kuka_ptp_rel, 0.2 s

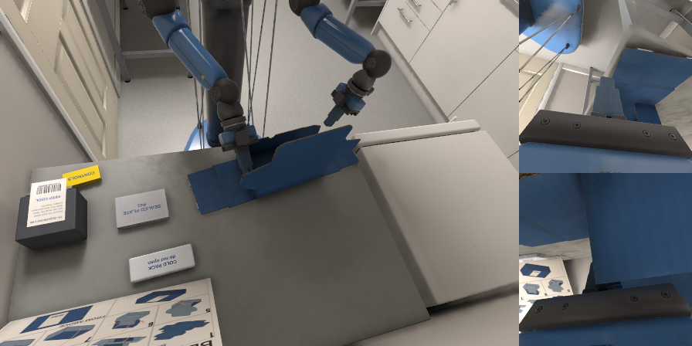R joints -23 -13 94 -30 -29 36, 501 -92 61, 82 9 -56, -11 99 0, 2. L joints 19 -10 104 22 -96 -102, 371 228 48, 7 -37 -93, 99 10 4, 0. Torso joints 839. Base. Camera 886 -272 756, -46 26 -85, 30 95 12

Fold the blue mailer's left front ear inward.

R: PTP_REL {A1 -0.03, A2 0.14, A3 -0.16, A4 -0.01, A5 -0.04, A6 0.01}
R: GRIP(0.0)
L: PTP_REL {A1 -0.01, A2 -3.42, A3 2.61, A4 -0.15, A5 -0.60, A6 -0.36}
L: GRIP(0.5)
